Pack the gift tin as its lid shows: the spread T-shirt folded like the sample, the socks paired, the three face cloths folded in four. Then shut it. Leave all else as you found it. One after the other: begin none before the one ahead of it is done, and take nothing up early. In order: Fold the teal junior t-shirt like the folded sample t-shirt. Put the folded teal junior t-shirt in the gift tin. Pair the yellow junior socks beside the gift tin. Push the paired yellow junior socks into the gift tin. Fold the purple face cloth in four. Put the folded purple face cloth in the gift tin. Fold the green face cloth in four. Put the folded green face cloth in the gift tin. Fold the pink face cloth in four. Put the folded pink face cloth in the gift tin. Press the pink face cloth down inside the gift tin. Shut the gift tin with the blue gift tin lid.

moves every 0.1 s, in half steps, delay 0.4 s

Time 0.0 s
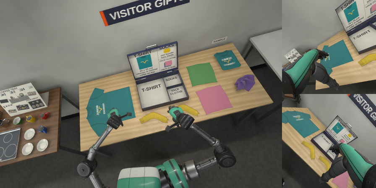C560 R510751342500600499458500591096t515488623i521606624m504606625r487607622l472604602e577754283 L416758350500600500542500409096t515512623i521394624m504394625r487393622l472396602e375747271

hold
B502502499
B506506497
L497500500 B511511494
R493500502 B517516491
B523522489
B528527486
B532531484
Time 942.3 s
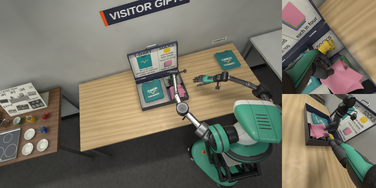C560 R587826440492600504410491542030t559602576i526641599m504652604r483642600l460621588e690811411 L524837453511587451519450415009t516468626i521445626m504444625r487451622l472450609e531790373

Rt466458496i501468498m502465456r506449447l512445460
Rt467457494i500489498l509480466
Rt470458491i499494499m500498493r500499488l503498486
Rt472458490i499494498m500500495r500500496l501500494
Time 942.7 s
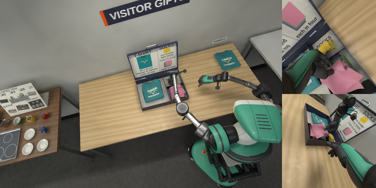C560 R587826440492600504410491542000t556589587i516565628m505551599r488553603l468558598e690811411 L524837453511587451519450415009t516468626i521445626m504444625r487451622l472450609e531790373

R496500499502502501500t474458490i498494498m500499498
R491500498500504503500t475459490i498495499m500500498r500500499l500500497
R483500496502508504500t488457485i498496499
R475500495503512505500t489466495i497497499
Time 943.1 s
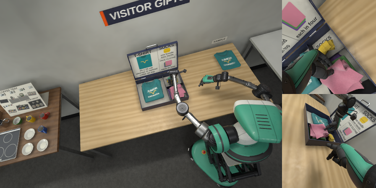C560 R587826440492600504410491542000t551587591i515559627m506543576r490540567l478539563e690811411 L524837453511587451519450415009t516468626i521445626m504444625r487451622l472450609e531790372

R468500494505514507500t495489498i497499499
R463500495505516507500t497495498i498496499
R461502496505516507500t498498499i498498499
R460502495506516508500t498499500i499496499
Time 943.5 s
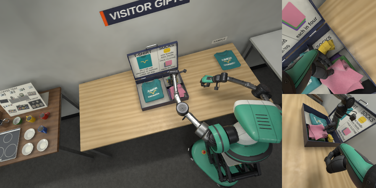C560 R583826439490599506413488547000t527548581i516554626m506543574r490540566l478539560e688812411 L524837453511587451519450415009t516468626i521445626m504444625r487451622l472450609e531790373

R460504495506518508500t498500500i499497499
R459504497506518508500t498500500
R456504497505518507500i500498499
R456504497505516507500e461494496
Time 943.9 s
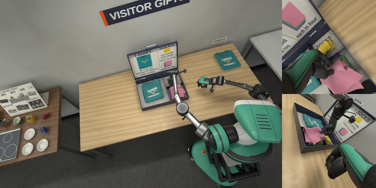C560 R575826439486598510419482556000t524544580i517551625m506543574r490540566l478539560e682812411 L524837453511587451519450415009t516468626i521445626m504444625r487451622l472450609e531790373

R453504497506516505500
R452506499506514505500t499500500i500498500
R450508500506514505500
R449510502506514505500i500499500
